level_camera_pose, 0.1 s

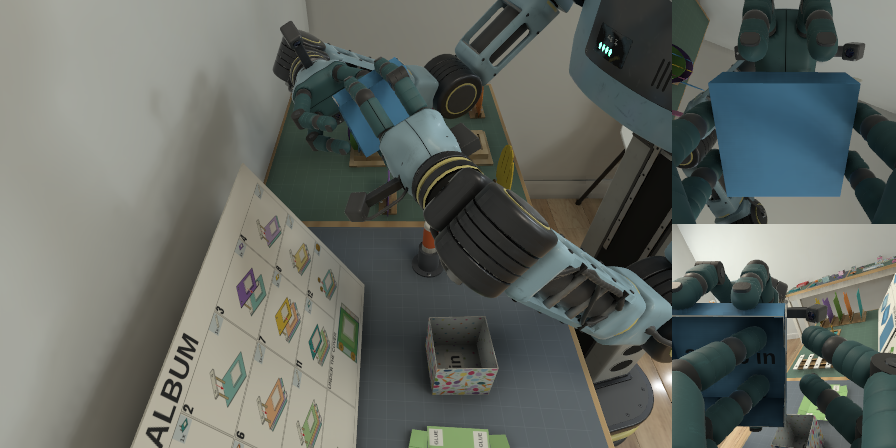R -7 274 433, 33 -4 -94, -88 34 -32, 21, tips 19 -18 131, 19 19 131, -19 19 131, -19 -18 131. L 33 261 436, -31 3 95, -34 -94 -8, 77, tips 19 46 131, 19 -47 131, -19 -47 132, -19 47 132. Base. Camera 600, -6 71 70, 100 8 0
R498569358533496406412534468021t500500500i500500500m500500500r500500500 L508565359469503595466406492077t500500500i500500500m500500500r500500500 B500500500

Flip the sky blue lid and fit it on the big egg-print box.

R497569361533496406412534468022m500501500 L508565359469503595466406492062t500497500i500504500m500504501r500497501
